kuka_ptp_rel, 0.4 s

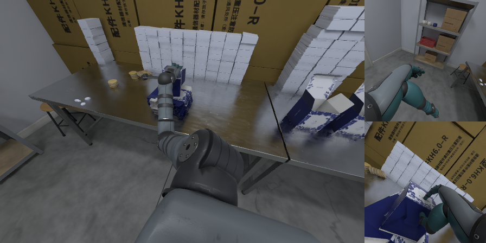R joints 36 25 56 90 -30 -57 10, 337 -703 197, 13 -55 -82, 12 -82 56, 68, tips 17 28 117, 21 84 125, 4 139 114, -16 134 108, -35 118 92. L joints 91 46 -68 136 48 -92 135, 451 58 310, 46 -60 -66, -81 -58 -3, 96, tips 15 12 123, 21 -106 124, 4 -106 125, -13 -107 122, -28 -104 102. Torso joints 652. Camera 77 -77 545, 20 -66 -72, -96 -29 0

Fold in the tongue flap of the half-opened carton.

R: PTP_REL {A1 -6.15, A2 -6.71, A3 2.55, A4 0.48, A5 -7.42, A6 20.04, A7 9.93}
R: GRIP(53.9)
R: SET_index({index_x -0.5, index_y -8.1, index_z 0.1})
L: PTP_REL {A1 -0.04, A2 -0.02, A3 -0.02, A4 -0.14, A5 -0.03, A6 0.10, A7 -0.09}
